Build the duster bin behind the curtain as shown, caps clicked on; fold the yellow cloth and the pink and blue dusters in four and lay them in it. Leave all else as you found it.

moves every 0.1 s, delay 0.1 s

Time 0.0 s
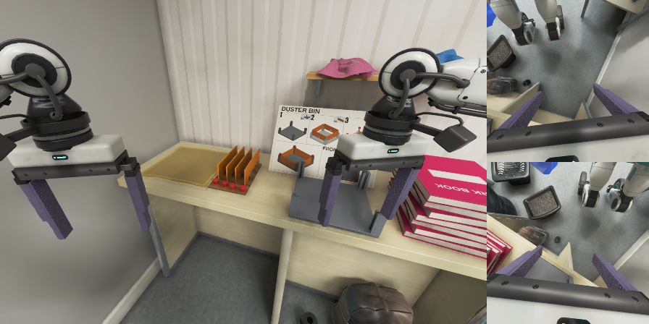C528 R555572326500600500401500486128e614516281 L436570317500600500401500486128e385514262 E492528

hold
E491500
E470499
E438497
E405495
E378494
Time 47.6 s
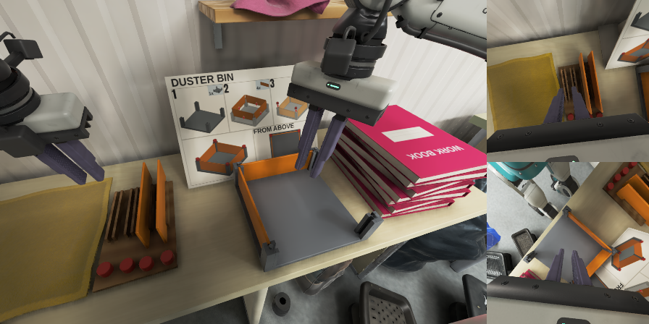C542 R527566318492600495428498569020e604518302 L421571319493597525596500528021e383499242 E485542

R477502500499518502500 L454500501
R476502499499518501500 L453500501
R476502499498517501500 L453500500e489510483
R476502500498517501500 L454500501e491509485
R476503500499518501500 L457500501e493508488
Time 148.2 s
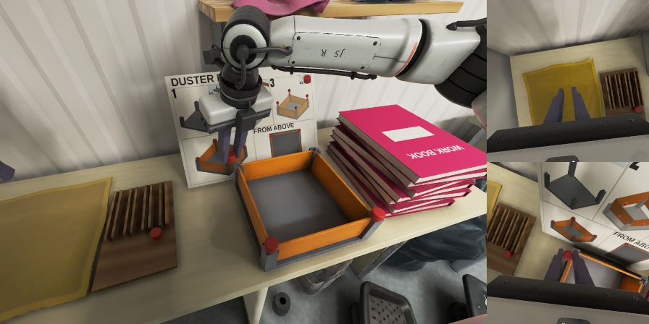C542 R491579345487597522587501549024e574518315 L378571319492597524596500528021e372510228 E485542

R505514505501502500500
R501509501
hold
hold
hold
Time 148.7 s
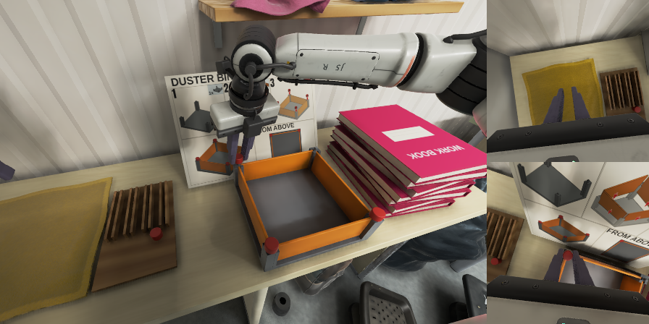C542 R495584348488596524590500544024e576521315 L378571319492597524596500528021e372510228 E485542

hold
R499501500
R499502500499500500500
hold
R500501500
R500502500
hold
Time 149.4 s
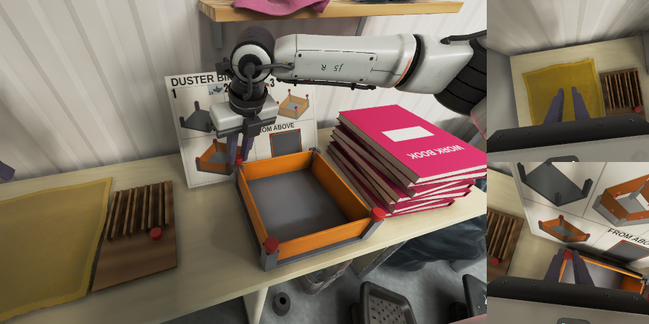C542 R494585348488597523590500544024e575521316 L378571319492597524596500528021e372510228 E485542

R500502500
hold
R500502500
R500502500
R500503500
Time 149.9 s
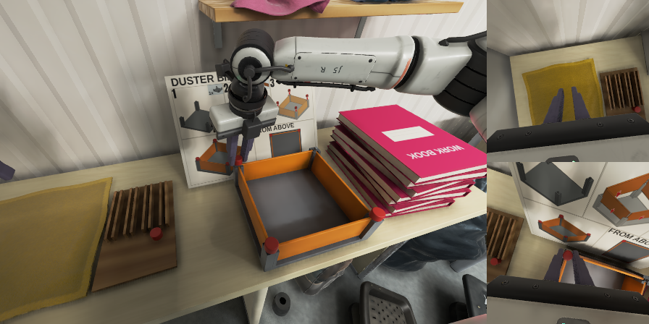C542 R494586348488597523590500544025e575521316 L378571319492597524596500528021e372510228 E485542

R500504500
R501505499
R501506499
R500504500
hold
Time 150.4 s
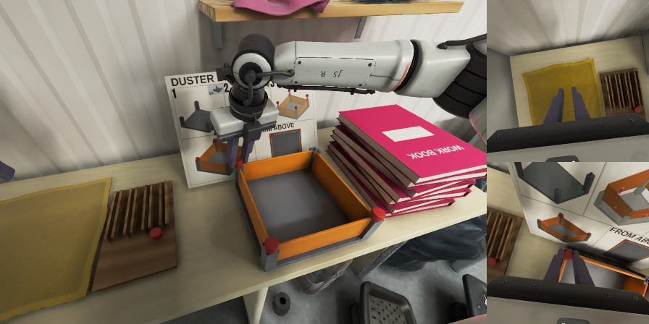C542 R495587348488597523590500544025e576522316 L378571319492597524596500528021e372510228 E485542

hold
R500501500500500500510
R500501500500500500508
hold
hold
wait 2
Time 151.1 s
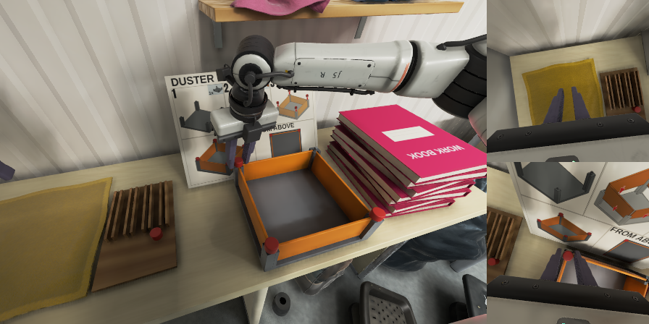C542 R495588348488597523590500544032e576522316 L378571319492597524596500528021e372510228 E485542

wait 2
R500495500
R500490500501500500500
R500488500
R499490500e498493499
R498494504e497493499
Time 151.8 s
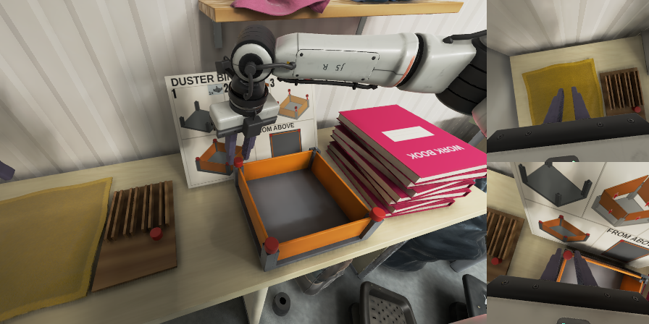C542 R494584348488596524590500544032e576521315 L378571319492597524596500528021e372510228 E485542

R497497506e495496500
R498499505e496500501
hold
hold
hold
R500500500500501500495
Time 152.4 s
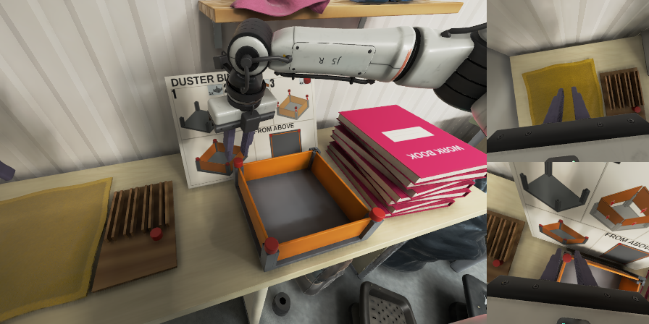C542 R494583350488596524590500544032e574519315 L378571319492597524596500528021e372510228 E485542

hold
R500500500500500500500
hold
R500500500500500500495
hold
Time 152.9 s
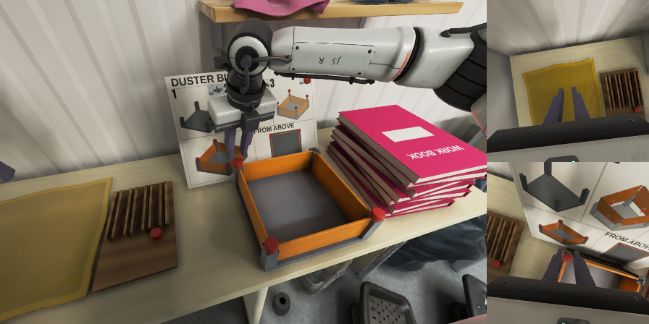C542 R494583350489596524590500544022e574519315 L378571319492597524596500528021e372510228 E485542

R500500500500500500495
hold
R500500500500500500495
hold
R500500500500500500497
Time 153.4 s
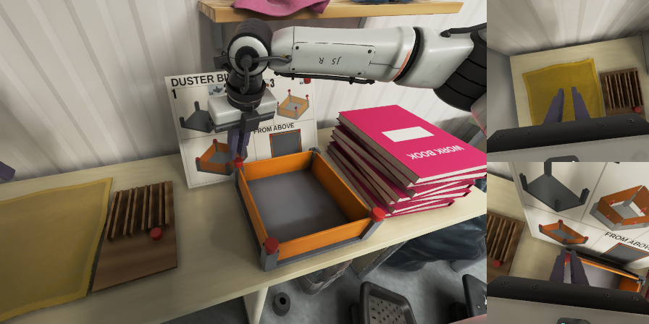C542 R494583350489597524590500544012e574519315 L378571319492597524596500528021e372510228 E485542

hold
R500500500500500500497
hold
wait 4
R499501500
R499502500
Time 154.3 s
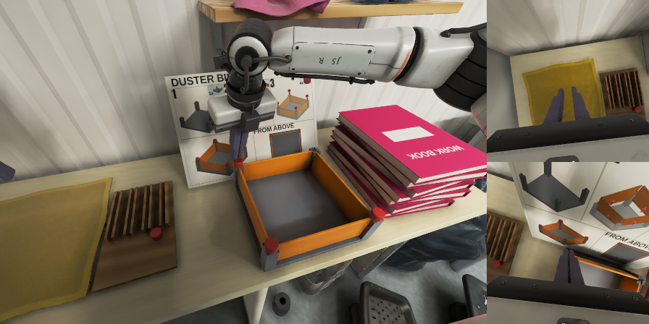C542 R494583350489597524590500544002e574519315 L378571319492597524596500528021e372510228 E485542

R500503500
hold
R501502500
R500502500
R500504500
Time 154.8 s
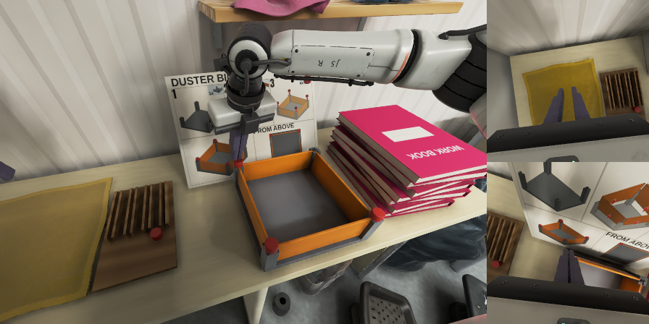C542 R493584350489596524590500544002e574520316 L378571319492597524596500528021e372510228 E485542

R500505500
R500506500
R500508500
R500509500
R501510499
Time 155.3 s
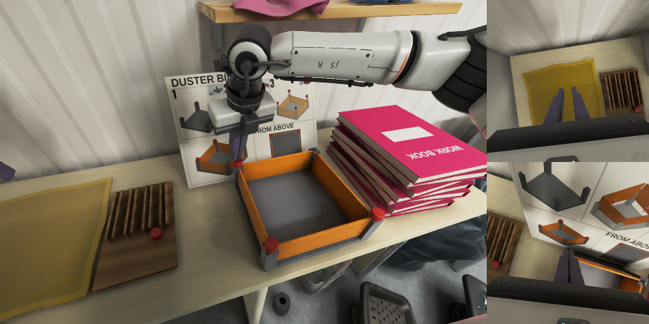C542 R493584350488596524590500544002e574520316 L378571319492597524596500528021e372511229 E485542

R501511499
hold
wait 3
R500507499
R500503499
R500499500
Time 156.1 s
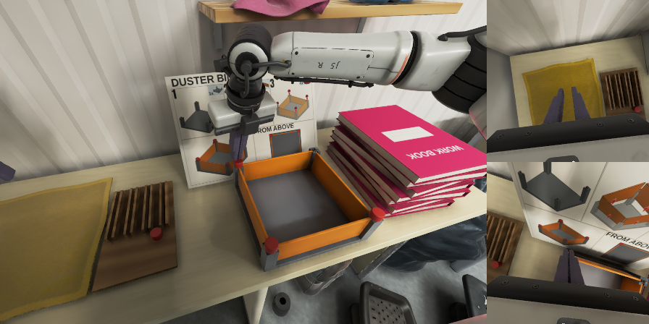C542 R493584350488596524590500544002e574520316 L378571319492597524596500528021e372510228 E485542

R500496500
R500495500
hold
hold
hold
R496499495500500500535
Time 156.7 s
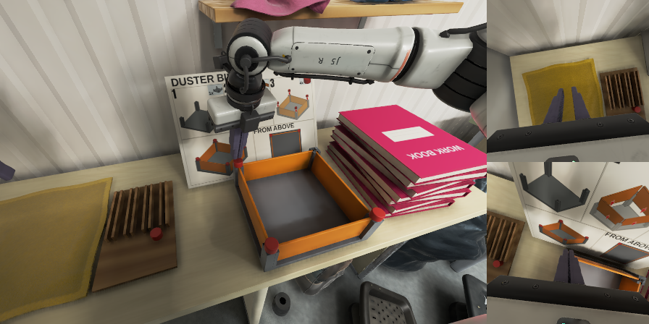C542 R493583350489597524590500544002e574519316 L378571319492597524596500528021e372510228 E485542

R490497489500501500500
R484495483500503500500
R480495477500504500500
R475494471499504500500
R471494467499505500500
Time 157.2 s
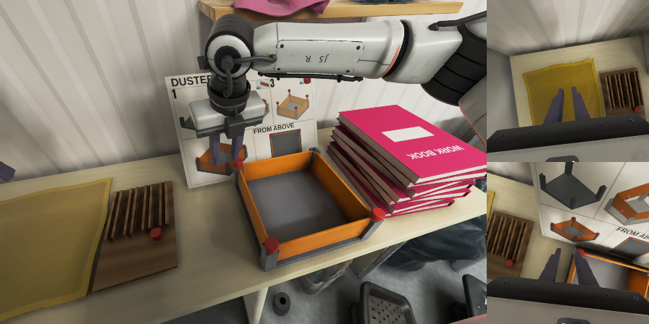C542 R486581341490597524592500540037e569517316 L378571319492597524596500528021e372510228 E485542

R467500466500504500500
R465506467500503500500
R465509469500503500500
R465510469500503500500e461497494
R464511469500503500500
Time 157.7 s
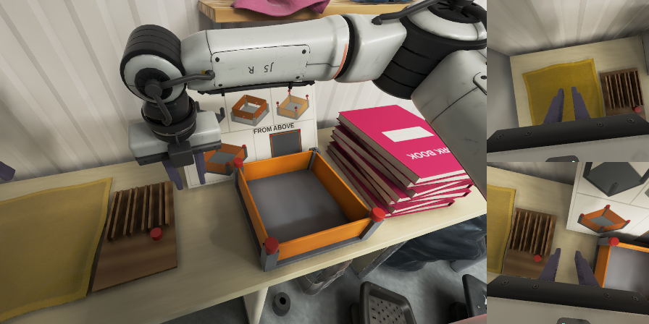C542 R468582323492597525594499533037e550514315 L378571319492597524596501528021e372510228 E485542

R464511469500503501500
R467514471500502501500
R471518474500502500500
R481524483
R492528493
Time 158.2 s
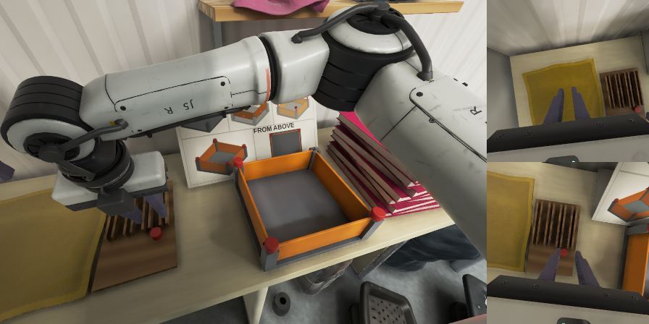C542 R450590308494597525596499528037e528516310 L378571319492597524596500528021e372510228 E485542

R499525499
R500518501
R500510500
hold
hold
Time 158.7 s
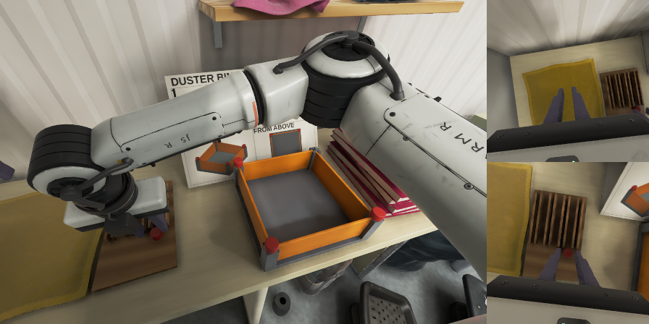C542 R449600307493597525596499528037e525521310 L378571319492597524596500528021e372510228 E485542

hold
R500501500
R500503500
R500504501
R500505500
R500506500
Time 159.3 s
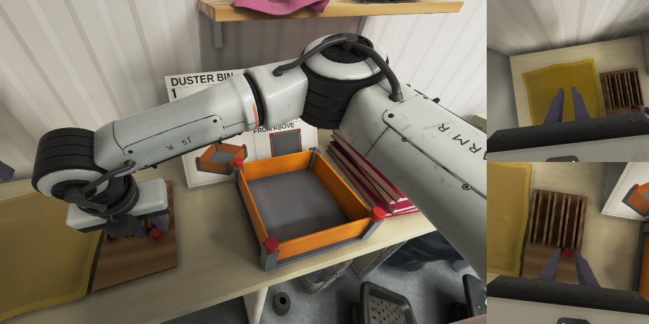C542 R449601307493597525596500528037e525522310 L378571319492597524596500528021e372510228 E485542

R500506500500500501500
R500505501
R500505501
R500506500
R500505500
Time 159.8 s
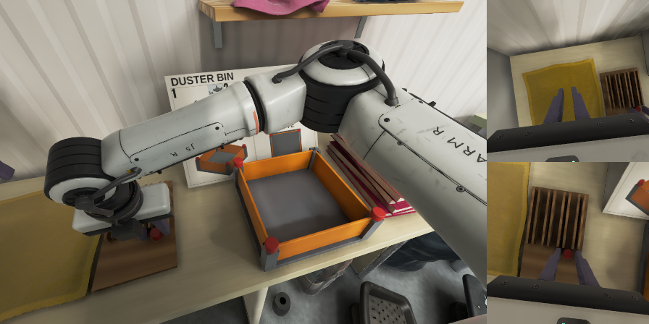C542 R449604307492597525596500528037e525523310 L378571319492597524596500528021e372510228 E485542

R500504500
hold
hold
R500500500500501500497
R500500500500501500496
hold
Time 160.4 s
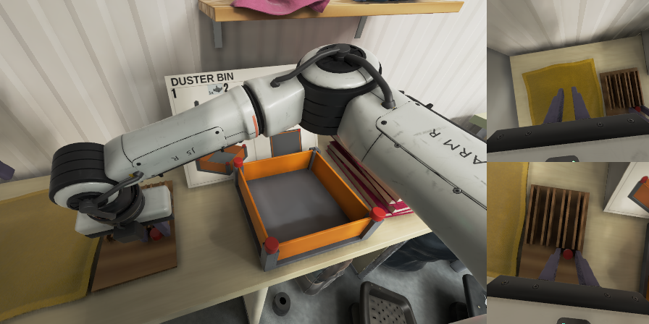C542 R449606307492597525596500528037e525524310 L378571319492597524596500528021e372510228 E485542

hold
R500500500500499500497
hold
R500500500500500500497
hold
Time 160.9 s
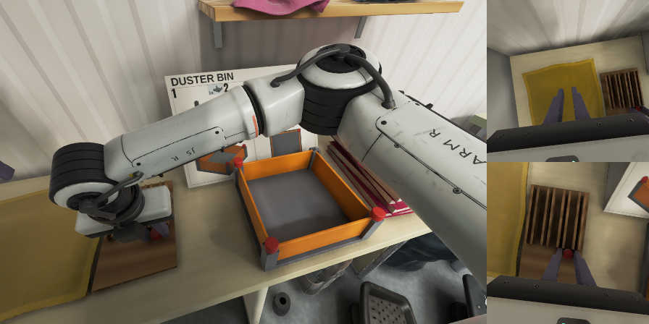C542 R449606307492597525596500528030e525524310 L378571319492597524596500528021e372510228 E485542

R500500500500500500497
hold
R500500500500500500497
hold
hold
R500500500500500500496
R500500500500500500508
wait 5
R500493500
R501485500
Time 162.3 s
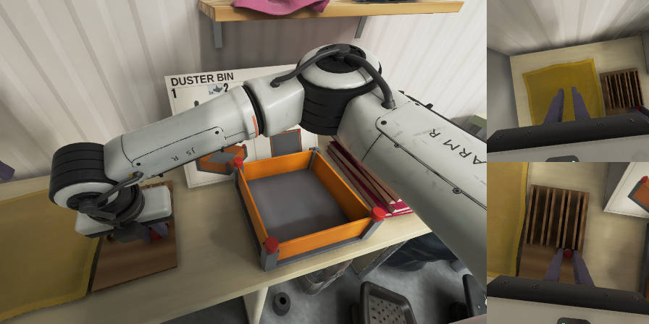C542 R449606307492597525596500528025e525524310 L378571319492597524596500528021e372510228 E485542

R502476501
R504469501
R505461501
R508456503
R521465508
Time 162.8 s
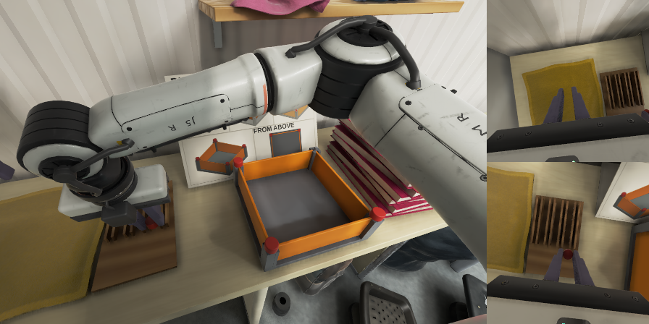C542 R451591308492596525596501528025e528517310 L378571319492597524596500528021e372510228 E485542

R534478512499500499500
R542489515
R545495517
R547498517
R547499517
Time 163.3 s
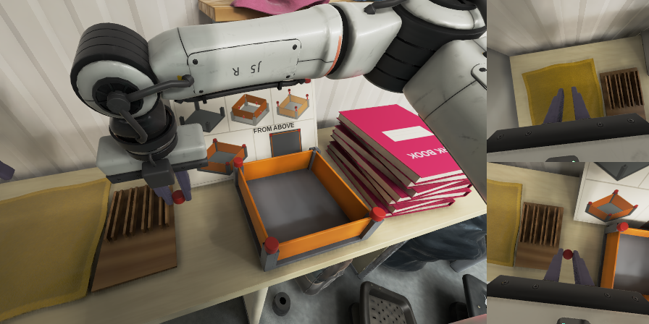C542 R469580314492597524596501528025e547512314 L378571319493597524596500528021e372510228 E485542

R547499517e548500500
R547499517
R546498517
R546498519
R544499523
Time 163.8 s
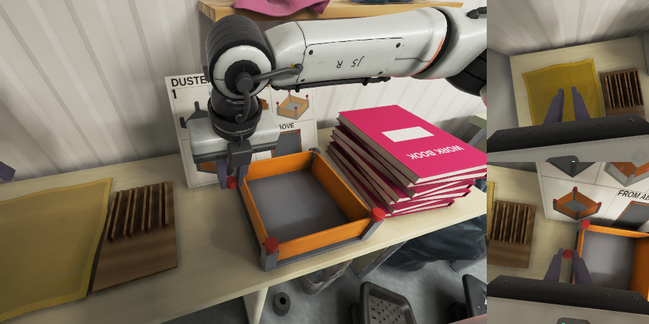C542 R494579324492597524596501528025e574514314 L378571319493597524596500528021e372510228 E485542

R542500526
R540500528
R539500530
R539500530e528505485
R539500531
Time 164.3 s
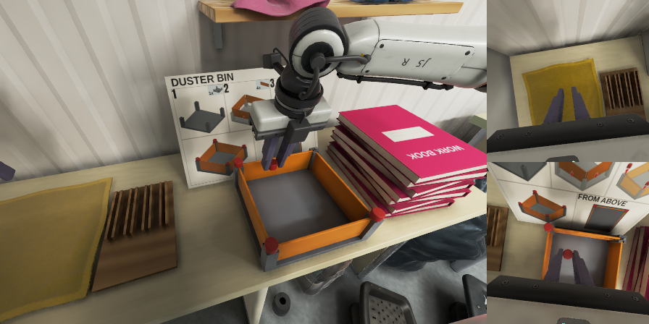C542 R517579338492597524596500528025e596520307 L378571319493597524596500528021e372510228 E485542

R539499530
R539500530
R539500530
R538501529
R532504525
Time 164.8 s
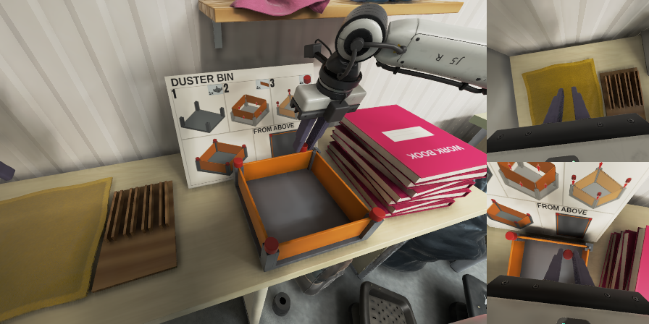C542 R539579355492597524596500528025e607523300 L378571319493597524596500528021e372510228 E485542

R525509519
R514513511
R506514505
R501509502
R500503500
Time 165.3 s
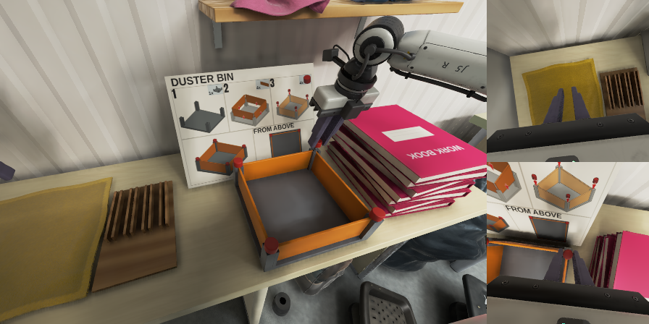C542 R550584364493597524596500528025e611527298 L378571319492597524596500528021e372510228 E485542

hold
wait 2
R499500500
R499501500501500500500
hold
R500502500
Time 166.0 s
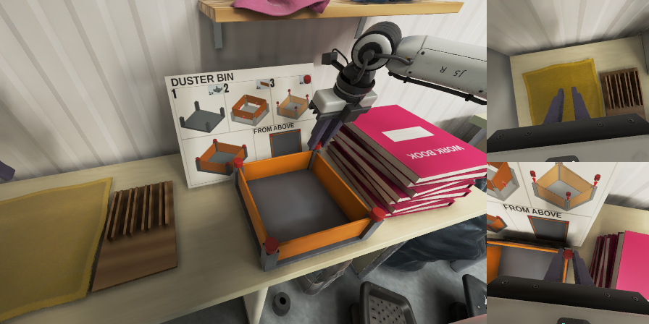C542 R550585364493597525596500528025e611527298 L378571319492597524596500528021e372510228 E485542

R500502500
R500502500
R500502500
hold
R500503500
R500504500
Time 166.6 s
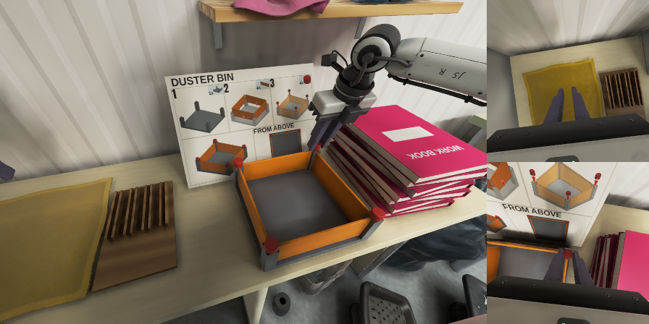C542 R550586364493596525596500528025e611528298 L378571319492597524596500528021e372510228 E485542

hold
R500504499
R500504499
R500505499
hold
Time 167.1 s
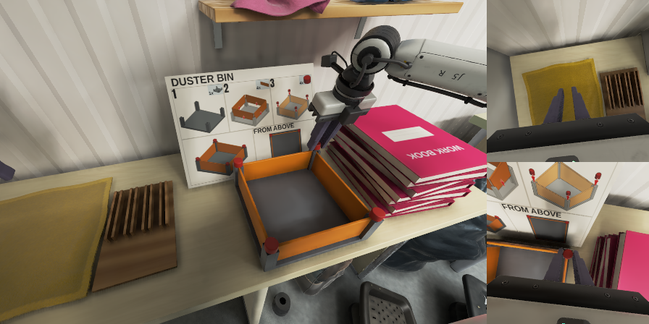C542 R550586364493596526596499528025e611528298 L378571319492597524596500528021e372510228 E485542

R500500500500500500500
R500497500
hold
hold
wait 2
R500500499499500501500
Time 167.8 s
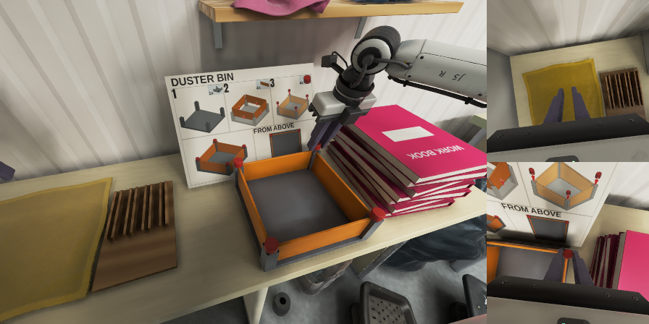C542 R550586364493596526596499528025e611528298 L378571319492597524596500528021e372510228 E485542

R501500498
R501500498498501500500
hold
hold
hold
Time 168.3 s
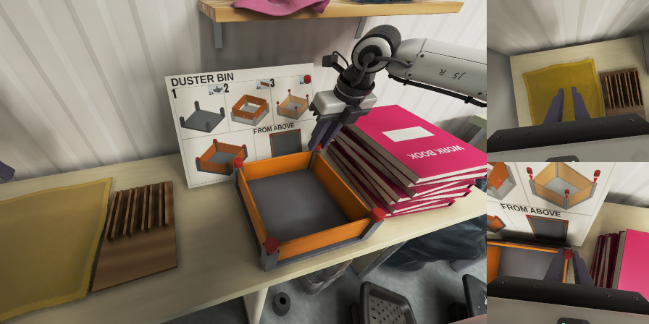C542 R550586363492597524596501527025e611528298 L378571319492597524596500528021e372510228 E485542

R500501499
R500502499
hold
R500502499
R500502499
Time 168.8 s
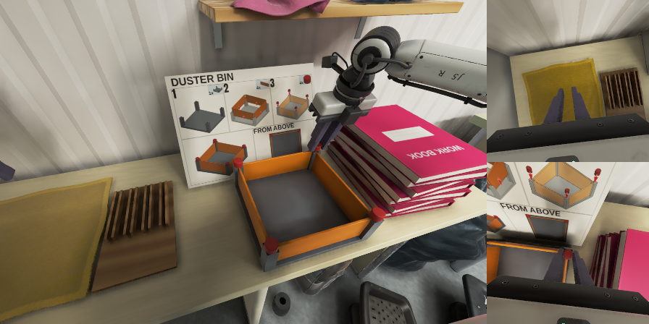C542 R550587363493597524596501527025e611528298 L378571319492597524596500528021e372510228 E485542

R500502499
R500502499
R500502499
R500502499
hold
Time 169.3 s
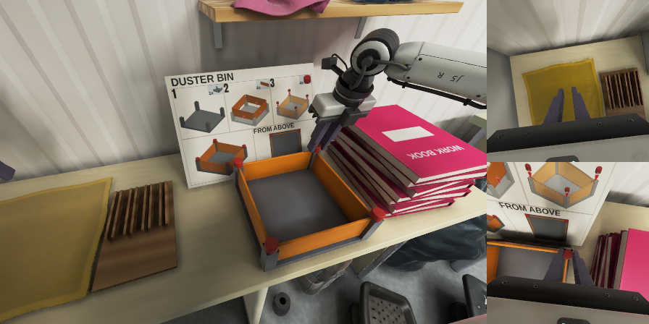C542 R550587363493597524596501527025e611528298 L378571319492597524596500528021e372510228 E485542

hold
R500501499500499500510
R500501499500499500507
hold
hold
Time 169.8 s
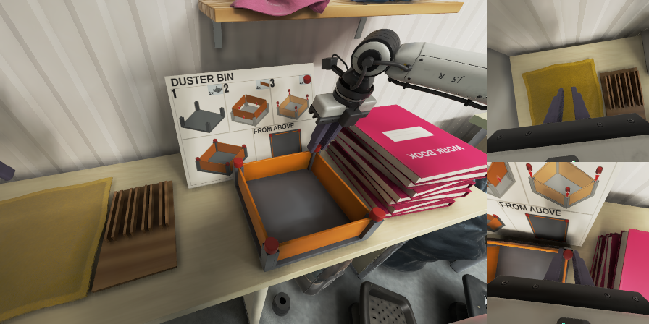C542 R550588363492597525596501528025e612528297 L378571319492597524596500528021e372510228 E485542

hold
hold
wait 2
R500495501
R500490502
R500488501
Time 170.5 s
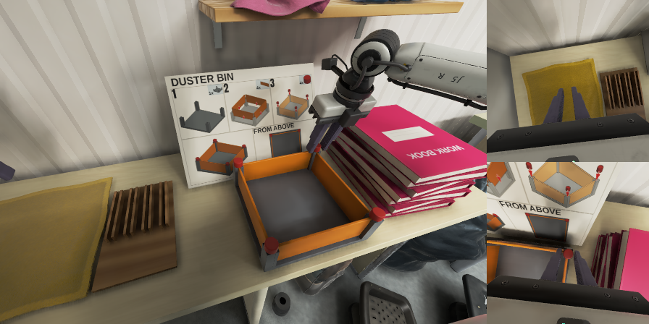C542 R550587363492597524596501528032e612528298 L378571319492597524596500528021e372510228 E485542

R500490501
R498493505
R497497509
R498500507
hold
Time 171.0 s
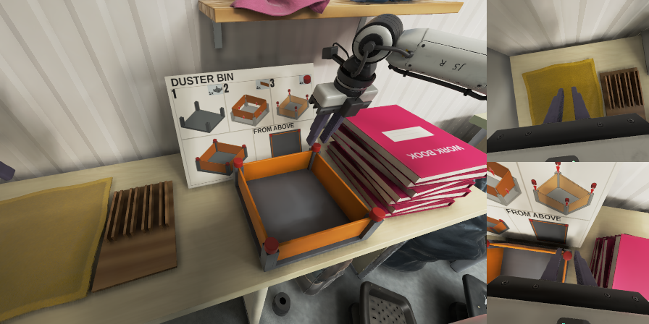C542 R549583366492597524596501528032e610527299 L378571319492597524596500528021e372510228 E485542

R500500500
hold
R500500500501500500495
hold
hold
R500500500500500500495
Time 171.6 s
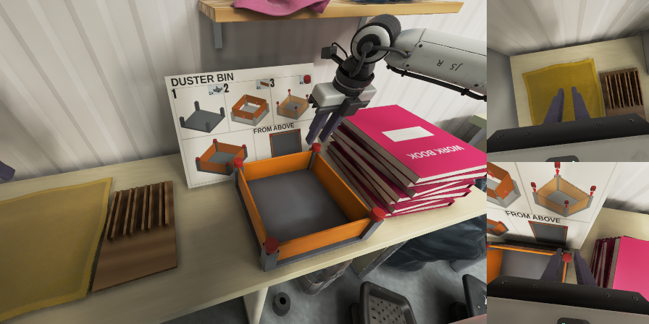C542 R549583366492597525596500528026e610527299 L378571319492597524596500528021e372510228 E485542

hold
R500500500500500500495
hold
R500500500500500500495
hold
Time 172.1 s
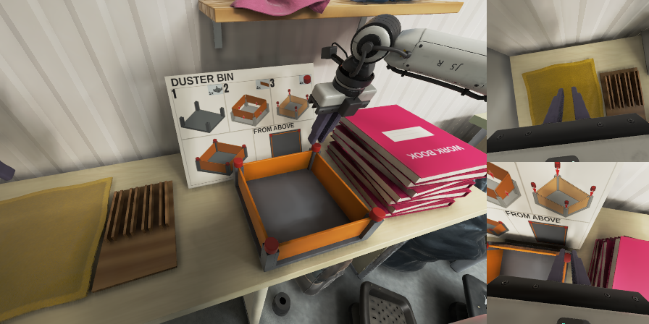C542 R549583366492597525596500528016e610527299 L378571319492597524596500528021e372510228 E485542

R500500500500500500497
hold
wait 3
R500501500
R500502500500500500503
R500502500499500500503
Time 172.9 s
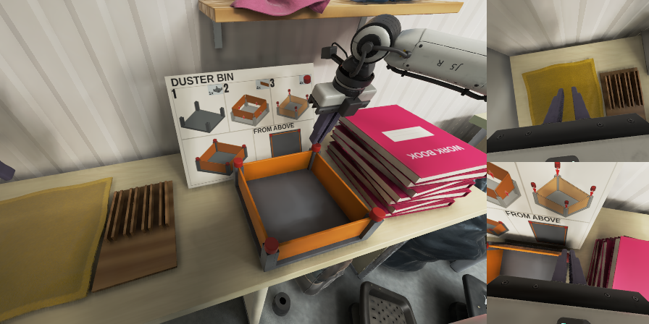C542 R549583366492596525596500528007e610527299 L378571319492597524596500528021e372510228 E485542

R500502500500500500503
R500503500500500500497
R500503500
R500503500
R500505500
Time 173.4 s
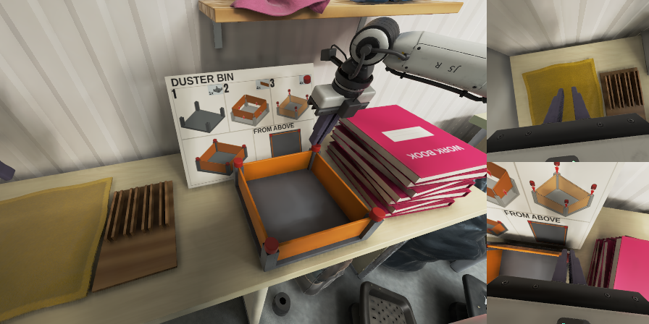C542 R549584366492597525596500528003e610527299 L378571319492597524596500528021e372510228 E485542

R500506500
R500508500
R500509500
R500510500
R500510500
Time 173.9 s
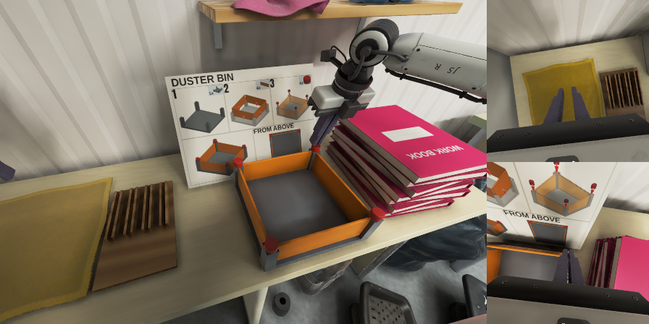C542 R549584367492596525596500528004e610528300 L378571319492597525596500528021e372510229 E485542

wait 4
R499504498499500500540
R499498495499499499540
R496493489498495499540
R492488484499491500540
R489490479499487500540
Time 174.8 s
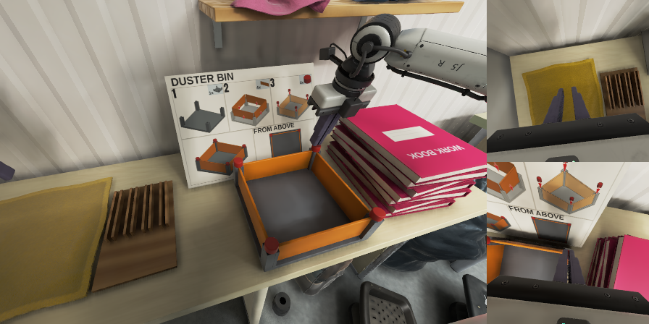C542 R548582363492597523594500533012e610527299 L378571319492597524596500528021e372510228 E485542

R488494475498485499533
R486496474498484499500
R486496474498483500500
R486496473498483500500
R486496474498483499500e500495499
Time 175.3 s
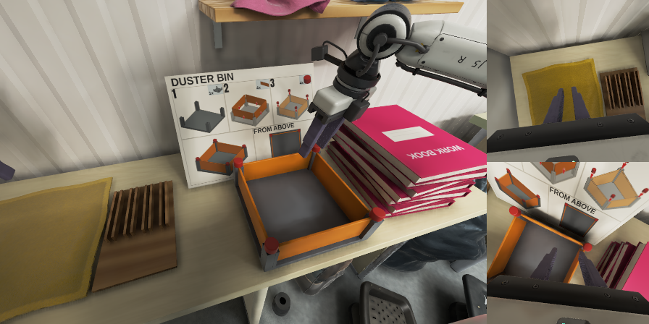C542 R541579349487598518581500559055e612526297 L378571319492597524596500528021e372510228 E485542

R486497476498483499500
R485498478498484499500
R484499481499484498500
R482500483499483498500
R482500483499483498500
